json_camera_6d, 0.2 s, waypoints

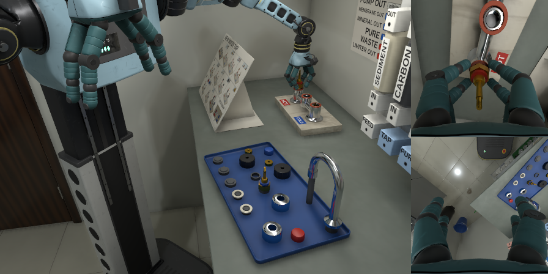R -115 -81 430, 7 86 51, 61 -44 66, 112, tips 19 -66 131, 19 66 131, -19 66 131, -19 -66 131. L 375 -214 1250, 7 86 51, -94 23 -26, 27, tips 18 22 131, 19 -22 131, -19 -22 131, -19 22 131. Base. Camera 586, -7 -86 -51
{"right": {"position": [-0.115, -0.081, 0.430], "rotation": [-0.790, -0.262, 0.554, 0.609, -0.443, 0.658], "gripper": 0.112, "thumb": [0.019, -0.066, 0.131], "index": [0.019, 0.066, 0.131], "middle": [-0.019, 0.066, 0.131], "ring": [-0.019, -0.066, 0.131]}, "left": {"position": [0.375, -0.214, 1.250], "rotation": [0.339, 0.462, -0.820, -0.938, 0.233, -0.257], "gripper": 0.027, "thumb": [0.018, 0.022, 0.131], "index": [0.019, -0.022, 0.131], "middle": [-0.019, -0.022, 0.131], "ring": [-0.019, 0.022, 0.131]}, "base": [0.000, 0.000, 0.000]}

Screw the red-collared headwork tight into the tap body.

{"right": {"position": [-0.115, -0.081, 0.430], "rotation": [-0.790, -0.263, 0.554, 0.609, -0.444, 0.658], "gripper": 0.112, "thumb": [0.019, -0.066, 0.131], "index": [0.019, 0.066, 0.131], "middle": [-0.019, 0.066, 0.131], "ring": [-0.019, -0.066, 0.131]}, "left": {"position": [0.376, -0.216, 1.249], "rotation": [0.666, 0.341, -0.664, -0.743, 0.387, -0.546], "gripper": 0.026, "thumb": [0.018, 0.022, 0.132], "index": [0.019, -0.021, 0.131], "middle": [-0.019, -0.021, 0.131], "ring": [-0.019, 0.021, 0.132]}, "base": [0.000, 0.000, 0.000]}
